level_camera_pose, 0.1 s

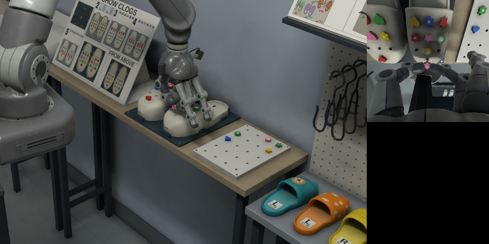R 8 857 1562, 1 100 0, 67 0 -74, 10, tips 0 -19 158, 30 101 173, 0 14 160, -30 111 168. Camera 941, 2 50 86, 100 -4 0
R502714640501600500567500426010t500500500i500500500m500500500r500500500

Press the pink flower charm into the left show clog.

R502715640500600500567500426000t500502498m500497498
